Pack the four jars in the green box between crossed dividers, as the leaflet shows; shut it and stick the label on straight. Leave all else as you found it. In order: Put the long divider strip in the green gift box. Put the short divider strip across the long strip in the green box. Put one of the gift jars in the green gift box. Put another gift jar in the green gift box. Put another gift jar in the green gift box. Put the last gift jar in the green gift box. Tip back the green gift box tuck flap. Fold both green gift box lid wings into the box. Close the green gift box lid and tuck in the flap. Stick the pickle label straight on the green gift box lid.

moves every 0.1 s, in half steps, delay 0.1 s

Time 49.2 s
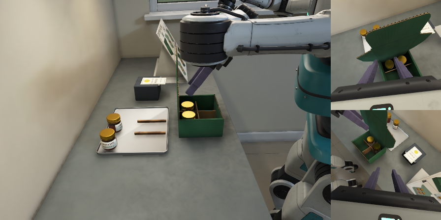C530 R540583498461587469437500578045e634546543 L515589430447584513522499598062e514532357

L501380478499506502500e514414468
L490390480500506500500e519428464
L472408484
L441436489502502497500
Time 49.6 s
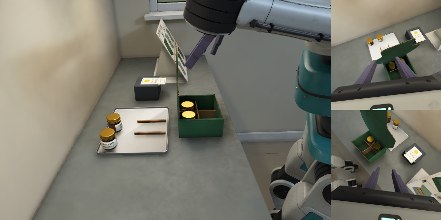C530 R540583498461587469437500578045e634546543 L514564426447583516527499596072e517515349

L415460494502504497500
L397484499502504497500
L390504501502502497500
L395528505501504498500
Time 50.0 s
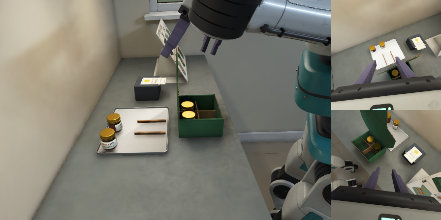C530 R540583498461587469437500578045e634546543 L495557425450585518529497596072e518515341

L402550508502506501500
L412572512500508503500
L422590515499508504500
L427600518499510504500
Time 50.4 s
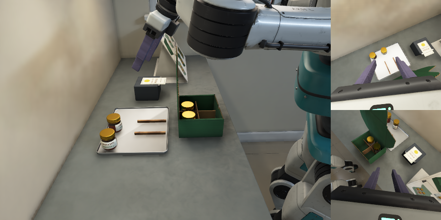C530 R540583498461587469437500578045e634546543 L474569427452585520533497594072e517522340

L428602517499510504500
L428604517499510504500
L430602518499510504500
L435594517499510504500
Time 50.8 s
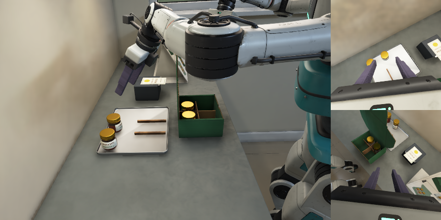C530 R540583498461587469437500578045e634546543 L459591431452585523540499592072e516533344

L445580514500508503500
L462558512500506503500
L477536508
L489518505499502502500
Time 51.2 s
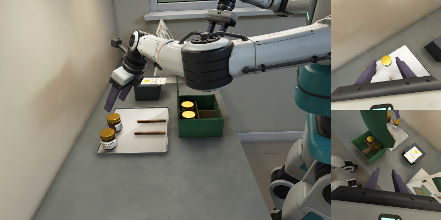C530 R540583498461587469437500578045e634546543 L448606434452584525545500589072e515541351

hold
hold
hold
hold
hold
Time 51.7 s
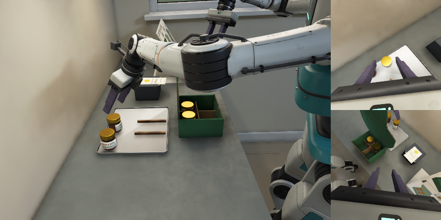C530 R540583498461587469437500578045e634546543 L447607434452584524545500589072e515542352

L503502500
hold
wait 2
L498508503
L495520504
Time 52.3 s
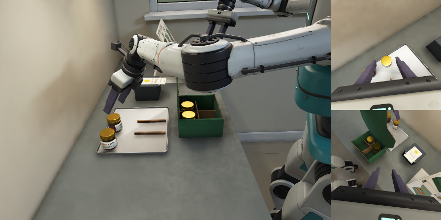C530 R540583498461587469437500578045e634546543 L447607434452584524545500589072e515542352

L489536505
L485546507502502501500
L485544507
L488536506
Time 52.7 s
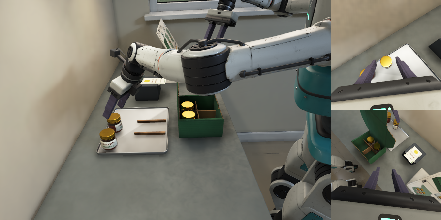C530 R540583498461587469437500578045e634546543 L445614435452584525546500589072e516545354

L492524504
L496514502
L497504500
hold
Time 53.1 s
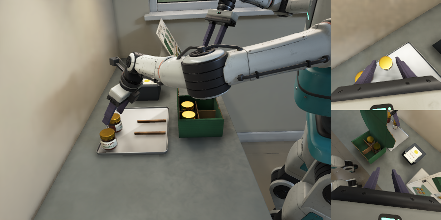C530 R540583498461587469437500578045e634546543 L443620436452584525546500589072e516548357

hold
L501500498500500500460
L501500498500500500460
L500500500500500500460
L500500500500500500460
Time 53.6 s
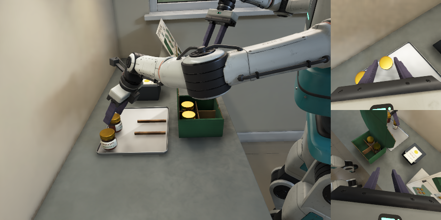C530 R540583498461587469437500578045e634546543 L443620436452584525546500589049e516548357

L500502500500500500490
L500502500500500500490
L500502500500500500490
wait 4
L500486500
L500468500
L501436498e493464490
